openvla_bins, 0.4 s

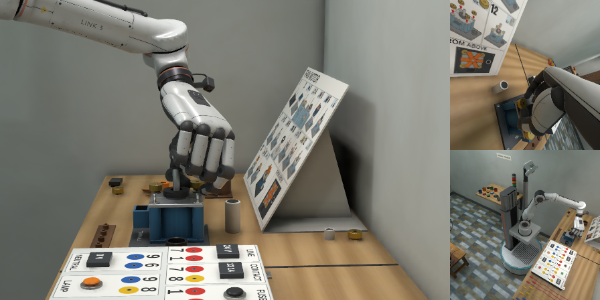R -53 77 1246, -19 98 1, 68 14 -72, 12, tips 20 41 156, 25 88 156, 9 61 105, -14 57 93, -30 56 84. Base. Camera 390, 0 -98 -19

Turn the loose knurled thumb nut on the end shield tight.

116 125 144 128 128 128 12 128 129 127 128 128 128 128 128 128 128 128 128 128 128 128 128 128 128
